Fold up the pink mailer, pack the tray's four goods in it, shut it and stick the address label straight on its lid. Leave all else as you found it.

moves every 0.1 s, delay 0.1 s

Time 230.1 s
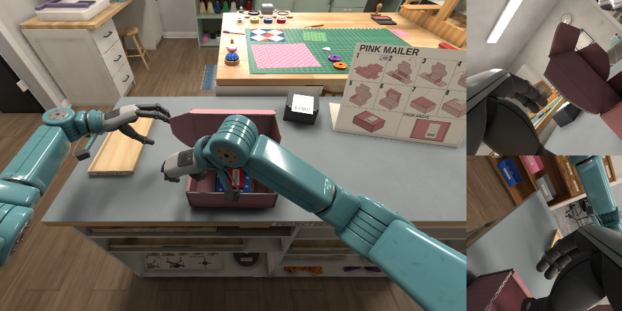C548 R473607327494593536400493500038t515520624i521573625m504573626e560588286 L448600364567571521433571477078t515500624i521407625m504406625e405580282 E500548

hold
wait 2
R500499500
hold
hold
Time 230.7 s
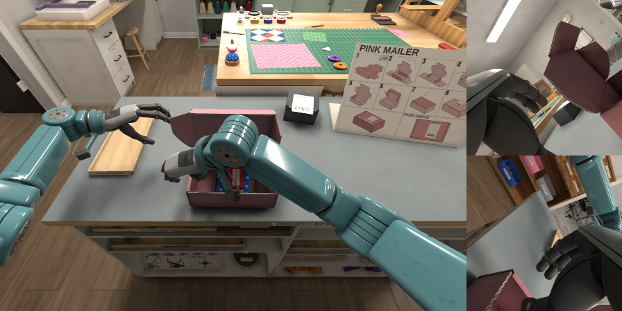C548 R473607327494593536400493500038t515520624i521573625m504573626e561588286 L448601365567571521433570476078t515500624i521407625m504406625e405580282 E500548

hold
R500508500t500504500i500496500m500494499 L502502500
R500516500 L505504500
R500520500i500496500m500494499 L506505500
R500519500t500503500i500496500m500496500 L506505500
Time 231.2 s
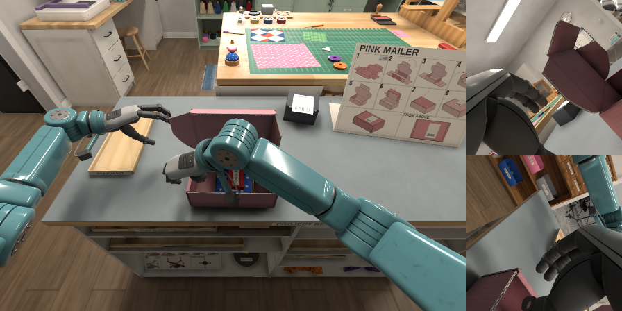C548 R473610327494593536400493500032t516523624i521570625m504569625e561589285 L449601365567571521433570476078t515500624i521407625m504406625e406580282 E500548

R500512500i500496500m500496500 L506505499
Rt500503500i500496500m500496500 L506505499
R500501500t499503500i500496500m500496500 L505505500
R500500500t499503500i500496500m500496500 L506505500
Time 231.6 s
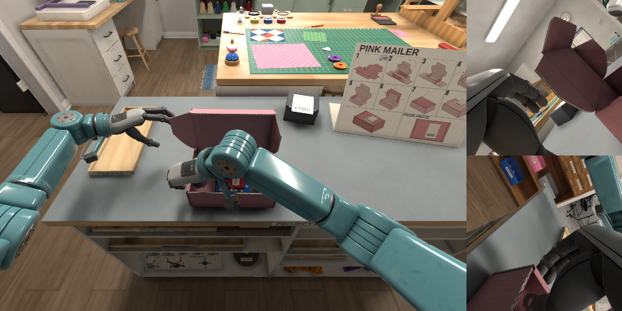C548 R473615327494593536400493500024t516526624i521566625m504564625e561591283 L451603364567571521433570476078t515500624i521407625m504406625e407582282 E500548

Rt500503500i500496500m500496500 L506505500
Rt500503500i500496500m500496500 L506505500
Rt500504500i500496500m500496500 L505505500501500500500
Rt500504500i500496500m500496500 L505505500
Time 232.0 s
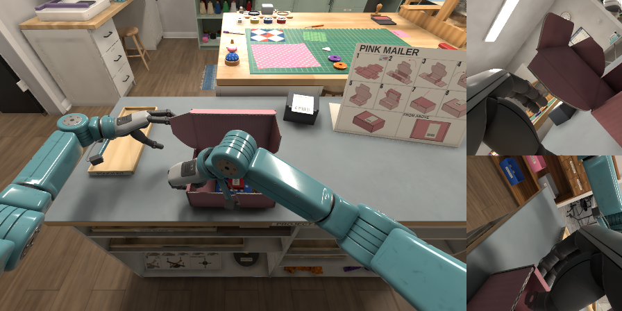C548 R473615327494593536400493500016t515529624i521561625m504559625e561591283 L454606364567571521433570476078t515500624i521407625m504406625e408583282 E500548

Rt500504500i500495500m500501500 L506505500
R501501500t500504500i500495500 L505505498
R502505500t500504500 L499503490
R503508500t500499500i500498499m500499500 L493500481
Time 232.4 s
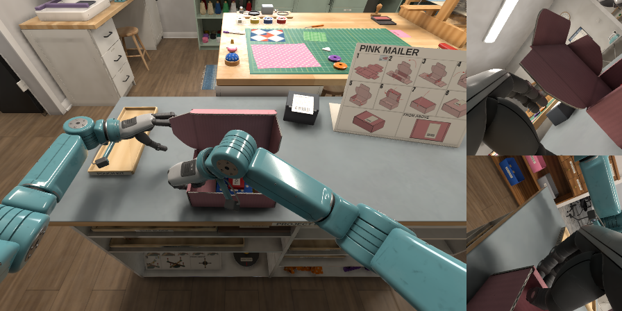C548 R473615327494593536400493500009t515534624i521556626m504559625e561591283 L456608364567571522433570477078t515500624i521407625m504406625e409584282 E500548

R502507500t501510497i499491497m500496499 L494499476e480511474
Rt503522492i499484493m500492497 L500500475e481510474
Rt504530486i499479490m500490495 L506500475
L511497477
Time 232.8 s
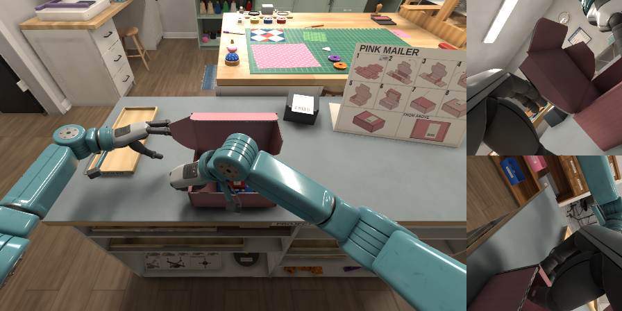C548 R473617327494593536400493500005t515536624i521555625m504556625e562592283 L454608355567571522433570477078t515500624i521407625m504406625e402588272 E500548

Rt504529486i499479490m501491496 L515493480i501499500
L517489483
L518487485i502497500
L519487486i502496500
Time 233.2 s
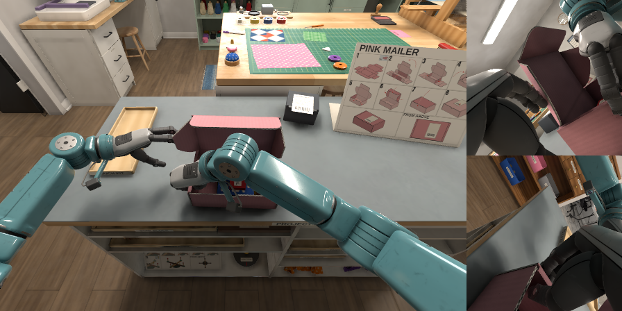C548 R474617327494593536400493500004t515536623i520554625m505555624e562592283 L460605346567571522433570477077t515500624i520409626m504406625e398591264 E500548

L521487489
L522488492i502495499
R499501500500499500500 L523491497
L524494503
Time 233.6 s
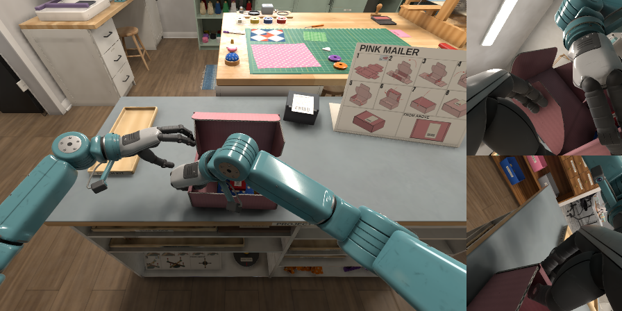C548 R474617327494593536400493501004t515536623i520555625m505555624e562592283 L468600341567571522433570477078t515500624i521408626m504406625e397592262 E500548

L522497510
L519499516i499500500
L515500521i499502500
L510501520
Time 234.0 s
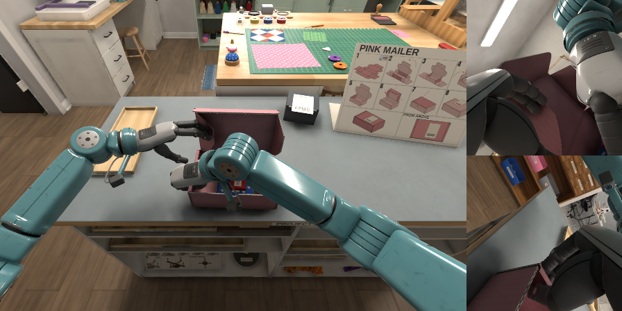C548 R474617328494593536400493500004t515536623i520555625m505555624e562592283 L477598345567571522433571477079t515500624i522404625m504408625e402592267 E500548

L499500502e498497501
L488500482m500498501
L478501476m500498501
L473504483
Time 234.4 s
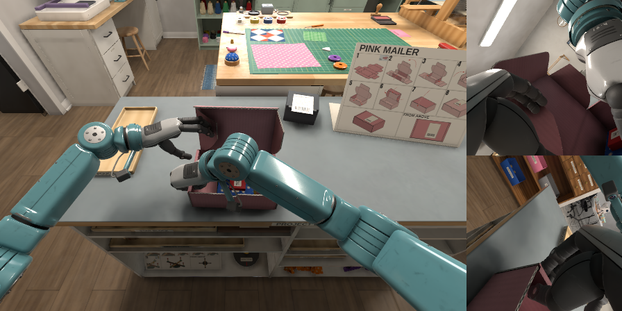C548 R474617328494593536400493500004t515536623i520555625m505555624e562592283 L477598346567571522433571477078t515500624i521406625m504407625e402592268 E500548

L470509495m499499500
L470514506
L471516513m500501499
L474514515
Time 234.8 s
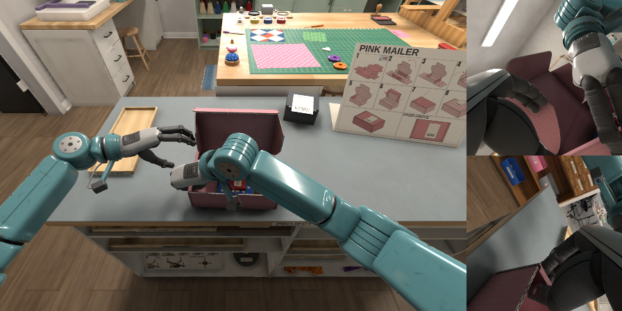C548 R474617328494593536400493500004t515536623i520555625m505555624e562592283 L465602343567571522433571477079t515500624i521406625m504405626e397592262 E500548

L483508510
hold
hold
hold
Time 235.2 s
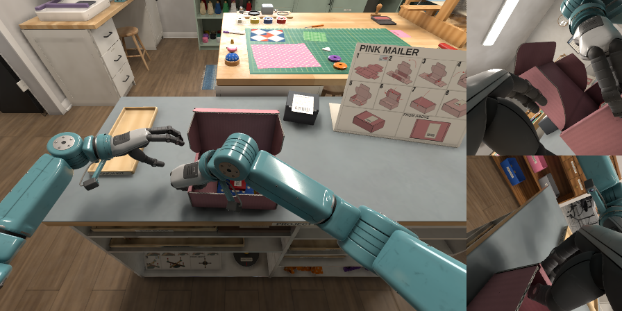C548 R474617328494593536400493500004t515536623i520555625m505555624e562592283 L458605347567571522433571477079t515500624i521406625m504407625e398591264 E500548

hold
Rt502522491i499483493m500494497 L500501500
Rt501508498i500494498m500498499
Rt500499500i501500500m500501500
Rt501499500i502501500m500501500 L500500500
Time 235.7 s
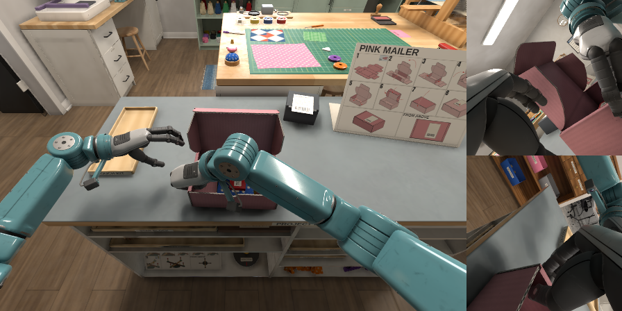C548 R474617328494593536400493500005t514536624i518555625m505556625e562592283 L458605347567571522433570477079t515500624i521406625m504407625e398591264 E500548

Rt501499500i501502500m500502500
Rt501498500i500502500m500502500
Rt501495500i500507500m500506500
Rt500488500i500512500m500511501
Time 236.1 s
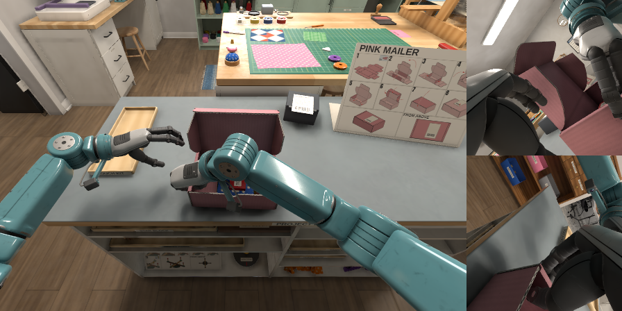C548 R474618328494593536400493500010t515533624i520557626m505558625e562592283 L458605347567571522433570477079t515500624i521406625m504407625e398591264 E500548

Rt500485500i501516499m500515500
Rt500483500i501518499m500516500
Rt500483500i501518500m500517500
Rt500482500i500518500m500519500
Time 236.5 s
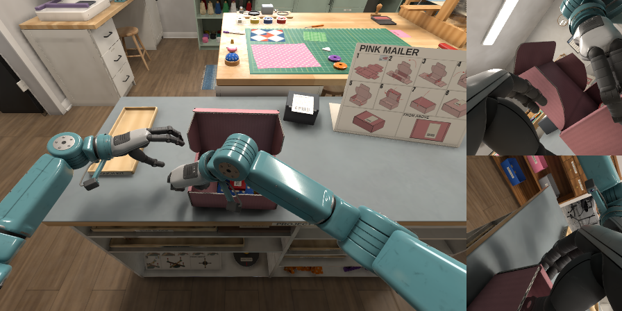C548 R473618328494593536400493500041t515518624i521574625m505573625e562592283 L458605347567571522433570477079t515500624i521406625m504407625e398591264 E500548

Ri500513500m500515500
Ri500507500
hold
hold
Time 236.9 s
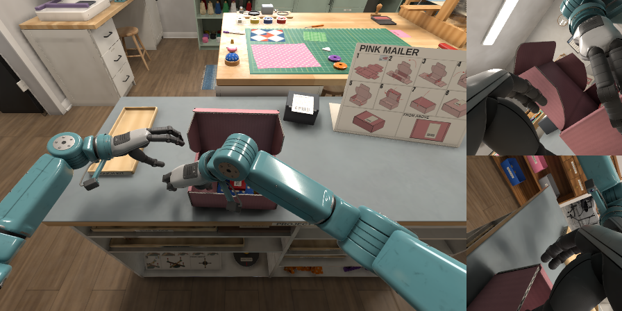C548 R473618328494593536400493500077t515501624i521593625m505593625e562592283 L458605347567571522433570477079t515500624i521406625m504407625e398591264 E500548

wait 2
R500498500
R500487500500501500500e497498501
R501474500e497495505 L499499502499500500500
R504467499500501501500 L494496511496500502500
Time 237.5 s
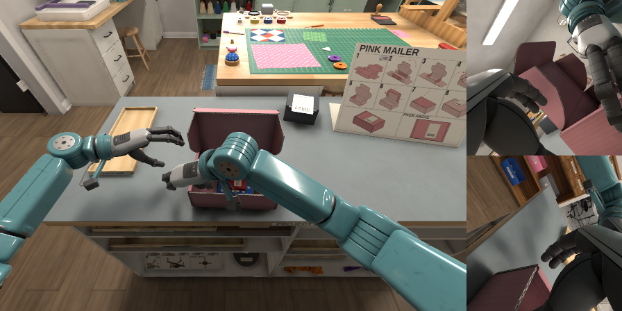C548 R473616328494593536400493500079t515500624i521593625m505593625e562592283 L458605347567571522433570477079t515500624i521406625m504407625e398591264 E500548

R510466499499502503500 L490493521492501505500
R521467501497502507500 L494490520490500508500
R532470500495501512500e535496499 L502489513489498510500
R540473499493500515500e544500493 L507488509489497512500
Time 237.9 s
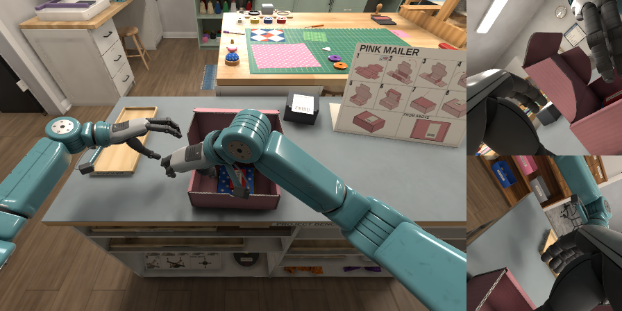C548 R478601327489593534401488503079t515500624i521593625m505593625e565589285 L455603353562577514428563471079t515500624i521406625m504407625e399586272 E500548

R543476500493500516500e542504486 L509487508489497512500
R544478500493500516500 L509488508489497511500
R544478500493500516500 L509488507489497511500
R543478500493500517500 L510488507489497511500
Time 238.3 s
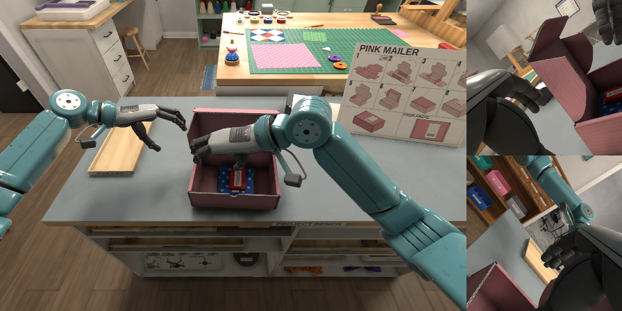C548 R495590326468591526406466505079t515500624i521593625m505593625e583590280 L458598356548588503421545459079t515500624i521406625m504407625e399577279 E500548

R543479501492501517500 L511488508489497511500
R542479505493501515500 L514488507489497511500
R540480510494500513500 L519489506490497511500e515477521
R532482520496500509500 L526492504492498508500
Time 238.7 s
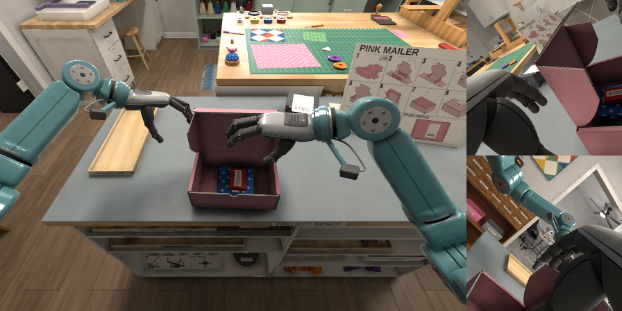C548 R513580327447583517417445510079t515500624i521593625m505593625e596591271 L462593359533594489417523449079t515500624i521406625m504407625e403569288 E500548

R524485530498500504500 L531495501496498505500
R519487536 L534498499498499502500
R516489534 L532499498
R509493521500500500500 L520500498
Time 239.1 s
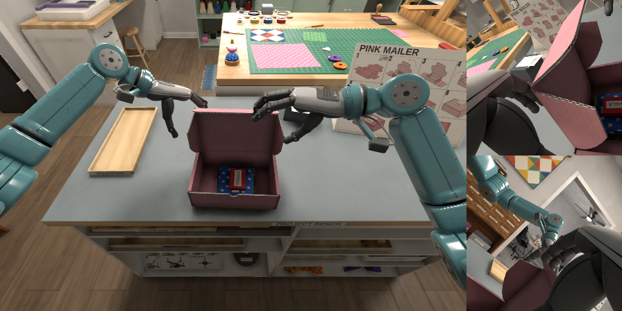C548 R524573338440579514422438512079t515500624i521593625m505593625e597586276 L475591359525595483417512446079t515500624i521406625m504407625e411564294 E500548

R503498508 L507500499
hold
hold
L500501500
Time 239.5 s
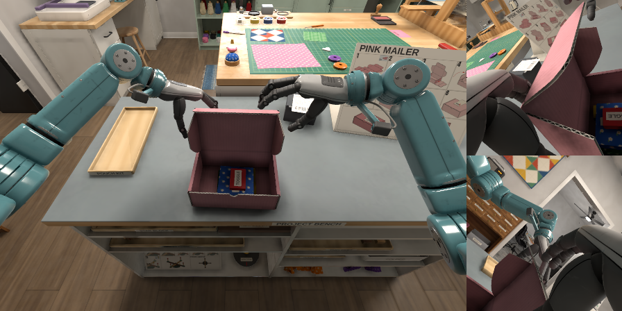C548 R527571344440579514422438512079t515500624i521593625m505593625e596583279 L480591359525595482417512446079t515500624i521406625m504407625e413564295 E500548

hold
hold
L500501500
hold
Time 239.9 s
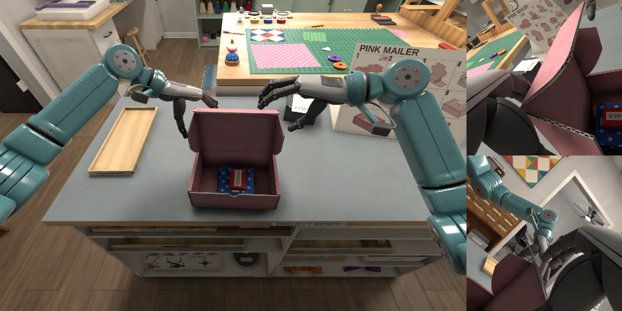C548 R527572344440579514422438512079t515500624i521593625m505593625e596583279 L480591359525595482417512446079t515500624i521406625m504407625e413565295 E500548

hold
hold
R498505507 L504500497
R495509512500499500500 L508500495501501499500
R489509506500498500500 L512501494
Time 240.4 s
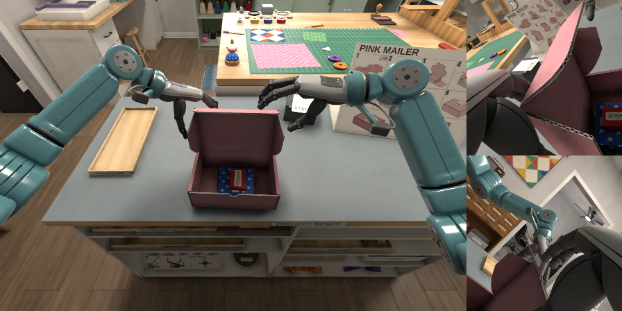C548 R526572345440579514422438512079t515500624i521593625m505593625e595583280 L480591358525595483417512446079t515500624i521406625m504407625e413565295 E500548

R486508497501498500500 L514500494501500499500
R490513491502497500500 L510500496
R496519490504495500500 L504500498500500499500
R499519490506491499500 L501500497501501498500
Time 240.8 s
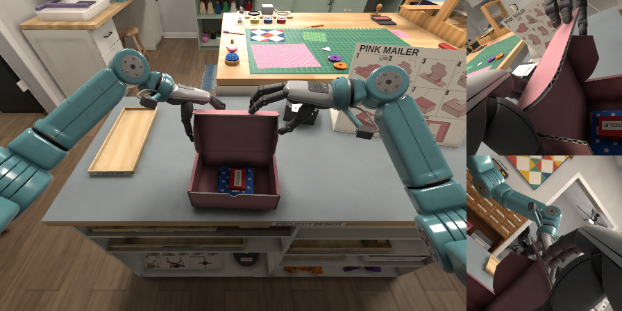C548 R522577345439578513422438509079t515500624i521593625m505593625e592585280 L485592356526595484417514447079t515501624i521406625m504407625e414566295 E500548

R499517490507488498500 L499501494502501496500t500498500
R499516488508485498500 L498502490504502494500
R499516485508483497500t499501501 L498504487505503492500
R499516483506484496500 L498506484505505491500
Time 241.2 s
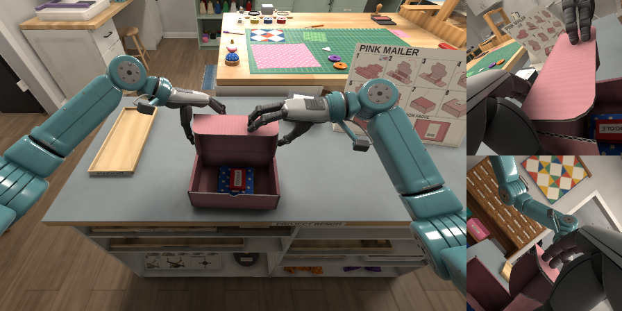C548 R522584340439578511421440489079t516500624i521594625m505594625e591587279 L485592353531594486417520449079t515500624i521406625m504407625e411569292 E500548

R499517482505486495500m500499500 L498508482505506491500
R499520483504487494500 L498510482505507491500
R499520484504488493500t500502500i500497500 L498511484505507492500t501499501
R499516487502495491500t501505500i500495500m500496500 L499509489504508498500i500501501
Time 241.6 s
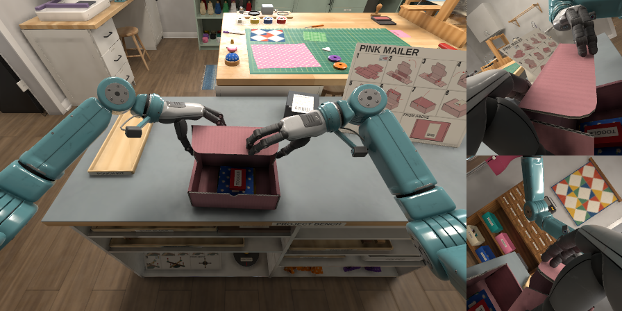C548 R521591332442581505422446467080t515500625i521593625m504596625e590587279 L485595346542590490416535458078t515500624i521406625m504407625e406577285 E500548

R500511489501502489500 L499505493503508504500
R501509489500505488500 L500503495503508507500
R501509489500506488500 L500503496503508508500t500501499m500501500
R500508491500508488500 L500502497503508510500t500497500i500504500m500502500
